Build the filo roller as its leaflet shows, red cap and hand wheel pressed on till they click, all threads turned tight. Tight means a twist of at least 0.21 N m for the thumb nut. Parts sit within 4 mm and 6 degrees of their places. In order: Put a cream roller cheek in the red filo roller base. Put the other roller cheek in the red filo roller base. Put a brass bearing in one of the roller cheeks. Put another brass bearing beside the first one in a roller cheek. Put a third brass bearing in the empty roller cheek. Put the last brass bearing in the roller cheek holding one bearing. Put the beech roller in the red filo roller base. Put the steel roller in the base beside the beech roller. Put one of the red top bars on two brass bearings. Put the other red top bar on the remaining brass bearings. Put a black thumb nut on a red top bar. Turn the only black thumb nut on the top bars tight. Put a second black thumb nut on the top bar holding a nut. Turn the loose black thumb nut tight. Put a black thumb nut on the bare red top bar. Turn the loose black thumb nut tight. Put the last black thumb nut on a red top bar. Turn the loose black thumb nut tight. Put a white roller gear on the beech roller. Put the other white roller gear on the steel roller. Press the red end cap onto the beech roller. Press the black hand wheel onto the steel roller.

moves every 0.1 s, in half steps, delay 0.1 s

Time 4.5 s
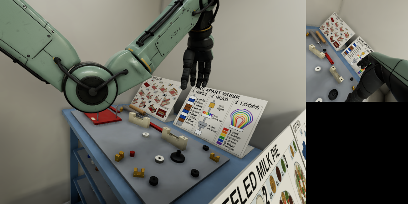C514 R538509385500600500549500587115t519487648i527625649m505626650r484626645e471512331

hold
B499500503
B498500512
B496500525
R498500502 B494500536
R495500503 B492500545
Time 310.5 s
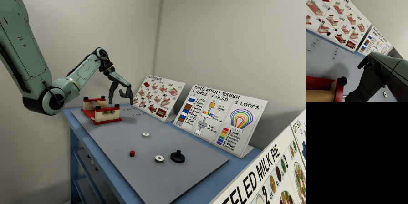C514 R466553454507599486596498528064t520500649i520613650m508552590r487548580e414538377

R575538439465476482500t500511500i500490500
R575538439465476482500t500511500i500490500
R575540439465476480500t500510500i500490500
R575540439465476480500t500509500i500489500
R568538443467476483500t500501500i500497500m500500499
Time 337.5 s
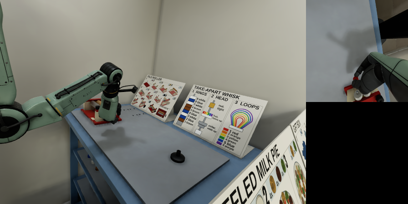C514 R464566434507548587470585456002t518542648i521572649m509554575r486551568e408545344

R481520529514498511500
R491514512t507534485
R498506502
hold
hold
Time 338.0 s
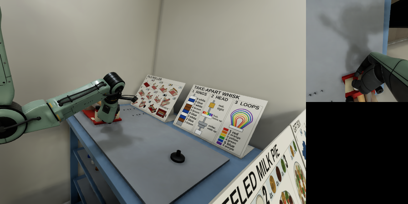C514 R459569442501536593462587467002t519542648i521572649m509554575r486551568e407545343

R496500507502500500500
R491502514
R486502515
R487500513500498502500
R492502510
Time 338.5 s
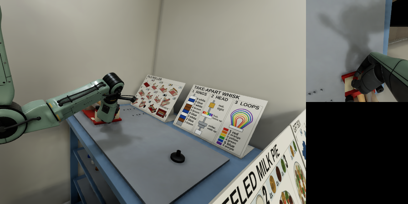C514 R458569444501535594462587468002t520542648i521572649m509554575r486551568e407545343

R497502503500500500500
hold
hold
R496502507
R493502513
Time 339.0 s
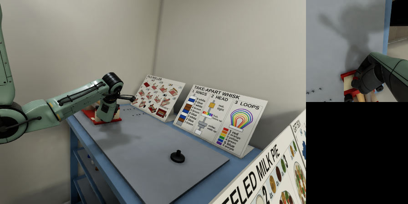C514 R457569445500535594462587468002t521542648i521572649m509554575r486551568e407545343

R491504514
R490504516
R490504516
Rt502535484
R490504516
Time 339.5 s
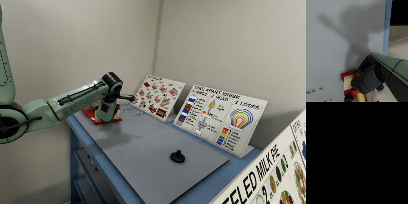C514 R456569446501535594462587468002t522541648i521571649m509554575r486551568e407545344

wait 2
R494504509
R498502502
R503502495
R506502491
R506502491
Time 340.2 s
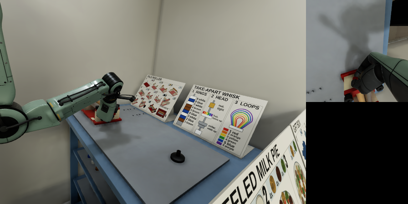C514 R457569446500535594462587468002t520541648i521571649m509554575r486551568e407545344

hold
R503502495
hold
Rt505527490i505474489
R503502495t502509497i502491497
R503502497t500499500i499500500
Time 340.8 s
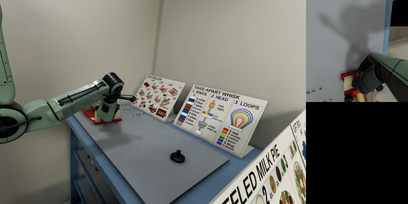C514 R457569445500535594462587468002t518541648i525571649m509554575r486551568e407545344

R500502500i498502500
R498500502t502500500i499502500
R496500501i499501500
R498500502t501499500i498503500
R502500498t500494500i498507500m500500502r500499503
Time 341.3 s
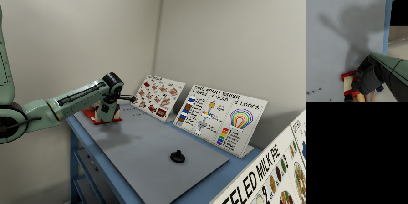C514 R457569445500535594462587468007t519538648i521574650m509554575r486551568e407545343

R508500490t500493500m500500505r500498507
R524498473498500498500i499504500m500496508r500497508
R540496458493500492500t501499500m499499509r500498508
R557488447483500482500t500501500m499500503
R569482439472498469500m500500503r500500503
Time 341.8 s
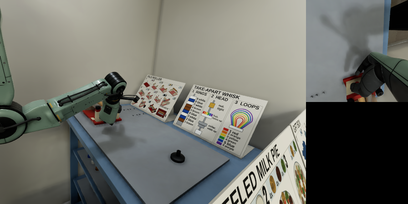C514 R464569438502539592466587464015t519532648i520580650m508552584r486548577e407545343

R578484435464498459500m500500503
R583492430461500455500m500500503r500500501
R585496429459500454500m500500503
R585498429459500454500m500500503
R585500429459500452500m500501502
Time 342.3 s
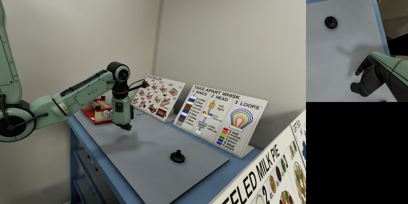C514 R486567418519563575499577436014t519533648i520580650m508552588r486548579e411545346

R584502426457502452500
R583502428457502452500
R583504428459500452500
R584506426459500452500
R581506428459500452500
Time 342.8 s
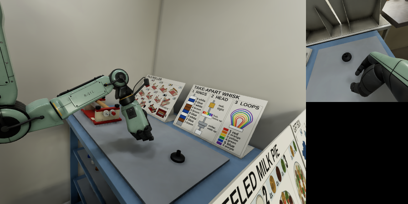C514 R511568397549572549527541413015t519533648i520580650m508553589r486548579e409545344

R576504433463500455500
R568506441466500460500
R550504458474502470500
R533502472484502478500
R515500487492500488500
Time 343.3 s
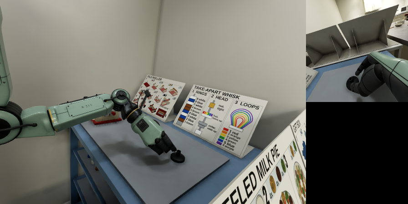C514 R530569381571564529535504406015t519533648i520580650m508553589r486548579e406546342

R503500497497500495500
R500500500
hold
R502502502t500498500i500501500
R507510504
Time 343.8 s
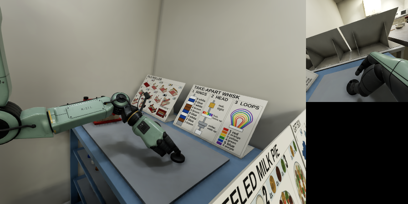C514 R531569379574562528535500406015t519533648i520580650m508553589r486548579e406546341

R515518505
R521524507
R525528508
R521526507
R515520505
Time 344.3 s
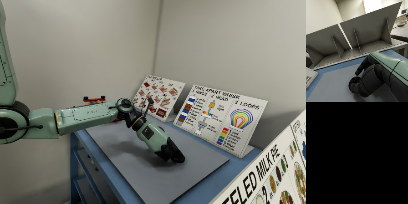C514 R536575381574562528535500406017t519531648i520581650m508553589r486548579e409545344

R507510504
hold
R498500500
hold
hold
